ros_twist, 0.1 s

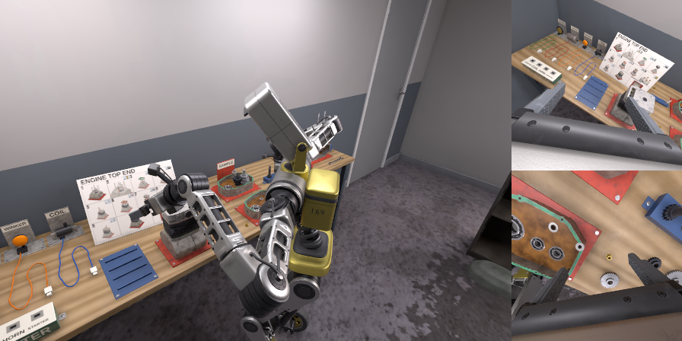R 184 -457 115, 0 0 -100, 19 -98 0, 110. L 404 347 421, 80 -17 -58, -21 -98 1, 110. Base. Camera -59 888 893, 24 -85 -47, -96 -29 4

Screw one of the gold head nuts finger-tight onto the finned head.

right_twist: {linear: {x: 0.000, y: 0.000, z: 0.000}, angular: {x: 0.00, y: 0.00, z: 0.00}}
right_gripper: {position: 0.110}
left_twist: {linear: {x: 0.000, y: 0.000, z: 0.000}, angular: {x: 0.00, y: 0.00, z: 0.00}}
left_gripper: {position: 0.110}
cmd_vel: {linear: {x: -0.166, y: 0.000}, angular: {z: 0.00}}
